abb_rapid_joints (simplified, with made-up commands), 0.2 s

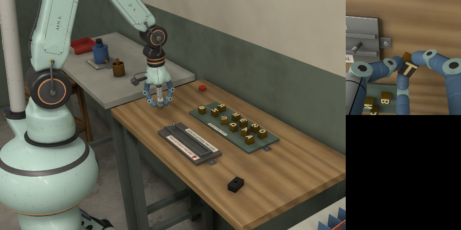R joints 6 7 132 2 33 -71, 326 -34 84, 0 0 -100, 44 90 0, 18, tips 0 -9 146, 19 10 146, -18 10 146. Torso joints 269. Base. Camera -289 -1203 756, 43 76 -48, 85 -53 -8
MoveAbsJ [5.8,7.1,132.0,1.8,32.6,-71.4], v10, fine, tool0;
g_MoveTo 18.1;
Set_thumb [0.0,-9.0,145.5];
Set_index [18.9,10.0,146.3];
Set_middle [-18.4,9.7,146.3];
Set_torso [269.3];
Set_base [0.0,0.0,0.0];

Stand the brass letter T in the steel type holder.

MoveAbsJ [11.6,7.9,130.8,2.8,33.2,-55.3], v200, fine, tool0;
g_MoveTo 3.6;
Set_thumb [0.0,-5.6,143.9];
Set_index [12.0,6.8,143.5];
Set_middle [-11.0,6.0,142.9];
Set_base [-0.1,0.0,0.0];
